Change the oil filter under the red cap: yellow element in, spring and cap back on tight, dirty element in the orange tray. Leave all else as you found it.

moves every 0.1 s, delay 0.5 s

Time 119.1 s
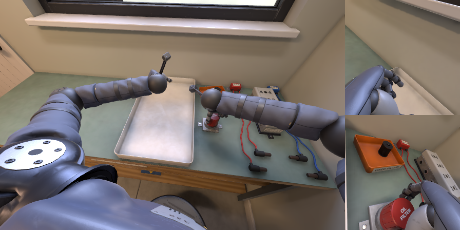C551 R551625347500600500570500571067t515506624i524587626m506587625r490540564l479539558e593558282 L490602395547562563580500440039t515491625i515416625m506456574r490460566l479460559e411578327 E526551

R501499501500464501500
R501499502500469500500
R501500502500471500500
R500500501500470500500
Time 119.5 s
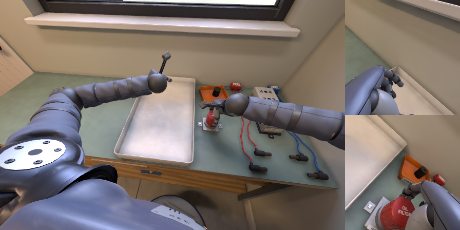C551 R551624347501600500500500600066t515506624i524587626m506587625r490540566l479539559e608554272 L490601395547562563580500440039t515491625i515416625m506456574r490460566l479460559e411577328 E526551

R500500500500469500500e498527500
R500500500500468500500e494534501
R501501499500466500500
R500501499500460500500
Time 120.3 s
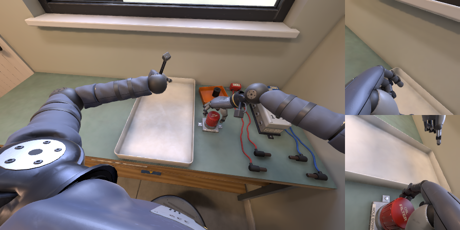C551 R551625347500600500415501553066t515506624i524587626m506587625r490540566l479539559e610562268 L490602395547562563580500440039t515491625i515416625m506456574r490460566l479460559e411578328 E526551

R500499500500464499500
R501499500500479499500
R501499500
R502500500500499498500
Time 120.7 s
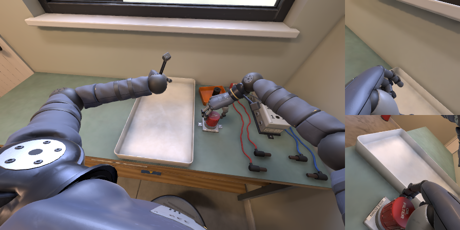C551 R551625347499600500401499486066t515506624i524587626m506587625r490540566l479539559e598568277 L490602395547562563580500440039t515491625i515416625m506456574r490460566l479460559e411578327 E526551

hold
hold
Rt500503500i500497500m500497500
Rt500505500i500496500m500495500
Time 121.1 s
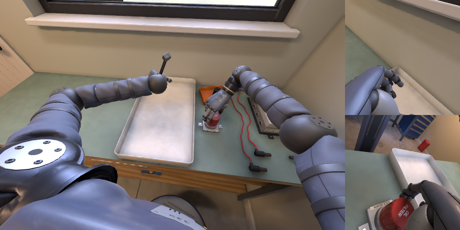C551 R551625347499600500417499445066t515506624i524587626m506587625r490540566l479539559e578566288 L490602395547562563580500440039t515491625i515416625m506456574r490460566l479460559e412578327 E526551

R500500499500502500500i500496500m500495500
R500500499500503500500t500504500i500495500m500495500
R501500500500507500500t500504500i500495500m500495500
R501500500500513500500t500504500i500495500m500495500
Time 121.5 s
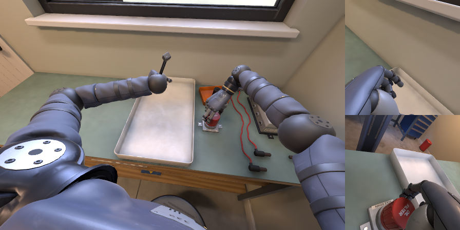C551 R551625347500600500417500445066t515506624i524587626m506587625r490540566l479539559e577566288 L490602395547562563580500440039t515491625i515416625m506456574r490460566l479460559e411578327 E526551

R500500500500523500500t500499500i500499500m501500500e534501485
R501500500501533500500t501511499i500495500m500494499r500500499
R502500500501543500500t502524496i499489498m500489497r500500497l500500497
R501500500500549501500t503534492i498483497m499483495l501500497
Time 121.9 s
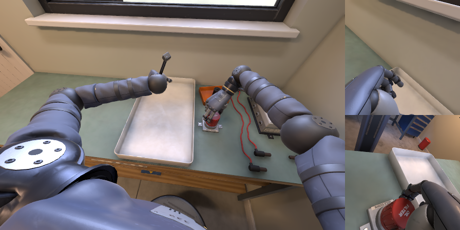C551 R551625347500600500415500448056t515511624i524582626m506581625r490540566l479539559e578566288 L490602395547562563580500440039t515491625i515416625m506456574r490460566l479460559e411578327 E526551

R501500500500548501500t503531493r500500497e540493470
R501499500501544501500t503533492i498481497m500481495r500500497l501501498e531480478
R500499500501539500500l500501498
R500499500501534500500m500482495r500500497l500500498
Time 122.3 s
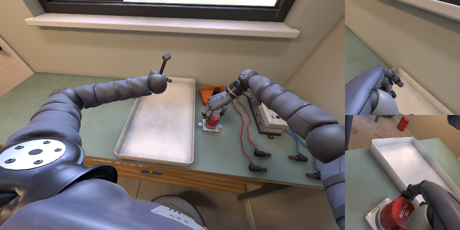C551 R551625347501600500401501485052t515513624i524580626m506580625r490540565l479539559e592567281 L490602395547562563580500440039t515491625i515416625m506456574r490460566l479460559e411578327 E526551

R501500500501532501500t504533492r500500497l500500498
R501500500500530501500
R500499500500523500500r500501498l500501498e502493498
R500499500500515500500
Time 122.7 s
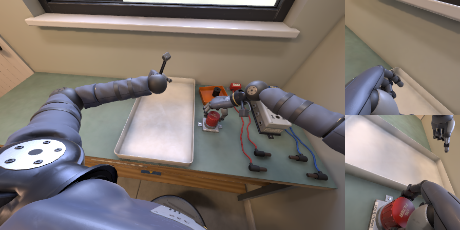C551 R551625347501600500414501552050t515515624i524579625m506579625r490540562l479540555e609563270 L490602395547562563580500440039t515491625i515416625m506456574r490460566l479460559e411578328 E526551

R500499500500512501500
R500500500501512500500r499501499l500501499
R500500500501512500500
R500499500500511500500
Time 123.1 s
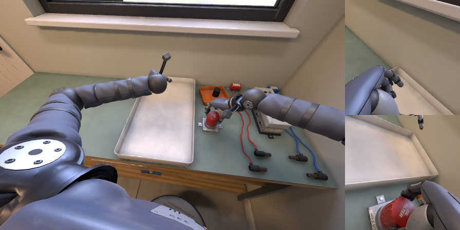C551 R551625347500600500446500584050t515514624i525579626m506579625r491540559l479540553e612554268 L490602395547562563580500440039t515491625i515416625m506456574r490460566l479460559e411578328 E526551

R500499500500511500500r500501499
R500500500500511500500
R500499499501511500500
R500499499501513500500
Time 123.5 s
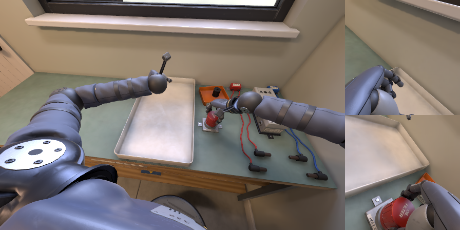C551 R551625347500600500463500593050t515514624i525579626m506579625r490541557l478541552e612555267 L490602395547562563580500440039t515491625i515416625m506456574r490460566l479460559e411578328 E526551

R500499500500515500500
R500499500500516500500
R500499500501517500500e494500506
R500499500501517500500
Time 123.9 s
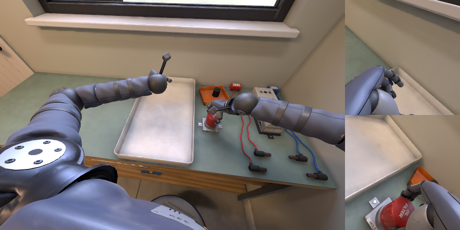C551 R551625347500600500479500598050t515514624i525579626m506579625r490542556l478542551e611556268 L490602395547562563580500440039t515491625i515416625m506456574r490460566l479460559e411578327 E526551

R500499500501517500500
R500500500500524500500
R500500500500537500500
R500499500500541500500e472507520
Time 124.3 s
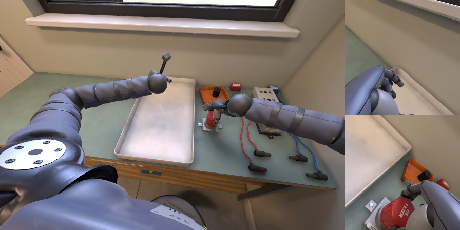C551 R551625347500600500502500600050t515514624i524579626m506579625r490542556l478542551e610558270 L490602395547562563580500440039t515491625i515416625m506456574r490460566l479460559e411578327 E526551

R500499500501532499500
R500500500501522499500
R500499500500518500500
R500499500500517500500t505534491r500501499
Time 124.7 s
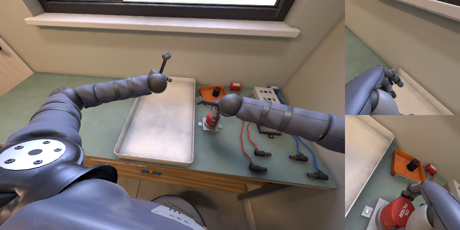C551 R551625347500600500536500593050t515514624i525579626m506579625r490542556l478542551e606558273 L490601395547562563580500440039t515491625i515416625m506456574r490460566l479460559e411578328 E526551

R500500500500517499500
R500499500500524499500e480502510
R500499500500538500500
R500500501500548500500
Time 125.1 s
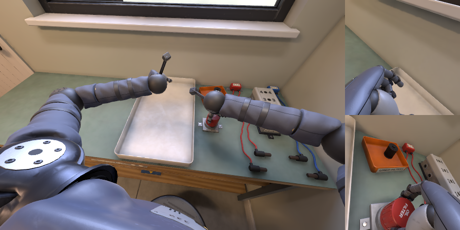C551 R551625347500600500573500568050t515514624i524579626m506579625r490542556l478542551e596562280 L490602395547562563580500440039t515491625i515416625m506456574r490460566l479460559e411578327 E526551

R500499501500551499500
R500500500500548499500e459503512
R500500500500541500500e467490510
R500499500501529500500e478488507
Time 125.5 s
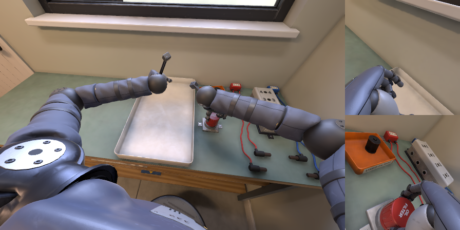C551 R551625347500600500592500539050t516514624i524579626m506578625r490543556l478542551e589564284 L490602395547562563580500440039t515491625i515416625m506456574r490460566l479460559e411578328 E526551

R501499500501513499500
hold
R501499501500500500500
hold
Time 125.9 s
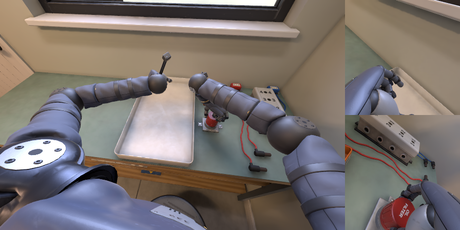C551 R551625347500600500595500468050t516514624i524579626m506578625r490543556l478542551e572568289 L490602395547562563580500440039t515491625i515416625m506456574r490460566l479460559e411578327 E526551

hold
Rt502519497i498490499m500491498
R500498500500498500500t500502500i500499500m500499500
R500497500500495500500t500499500i500501500m500501500
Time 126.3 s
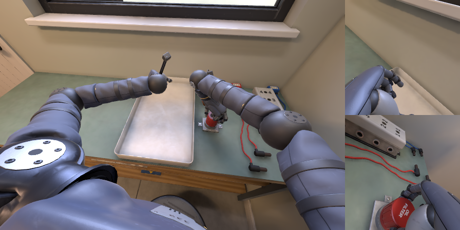C551 R551625347500600501587500451050t516514624i524579626m506578625r490543556l478542551e566565291 L490602395547562563580500440039t515491625i515416625m506456574r490460566l479460559e411578327 E526551

R501497500500491500500t500498500i500502500m500502500
R500498500500480500500t500497500i500503500m500503500
R500499500500469499500t500493500i500507500m500507500r500499502l500499501
R500500500500458500500t499492500m501508500r500499504l501498503
R501501500499451500500t499496500m501504500l501497504
